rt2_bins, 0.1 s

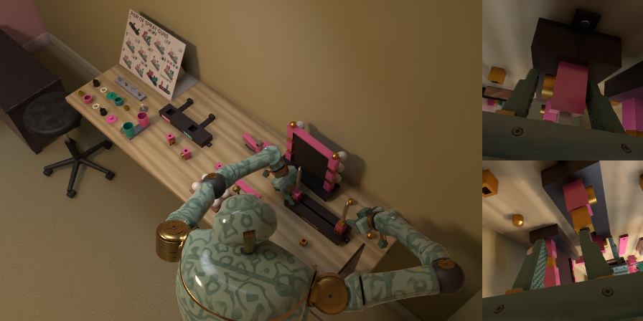R 481 -269 140, 35 50 -79, -82 57 0, 38. L 553 -28 55, -26 -61 -74, 92 -40 0, 54. Base. Camera -411 -201 1641, 54 23 -81, 35 -94 -3

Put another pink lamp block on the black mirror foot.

0 132 123 126 125 132 114 159 128 128 128 128 128 128 110 128 128 128
